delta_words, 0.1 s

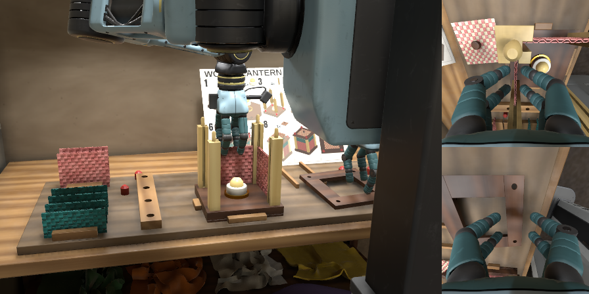R 317 346 908, -1 100 2, 33 2 -94, 46, tips 19 -31 131, 19 31 131, -19 31 131, -19 -31 131. L 23 285 961, 0 100 2, 21 2 -98, 15, tips 18 16 131, 19 -16 131, -19 -16 131, -19 16 131. Base. Camera 414, 0 28 96, 100 0 0

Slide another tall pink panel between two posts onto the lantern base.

R right 0t500499500i500500500m500500500r500500500 L left 1 up 11 open 1t500499500i500499500m500500500r500501500
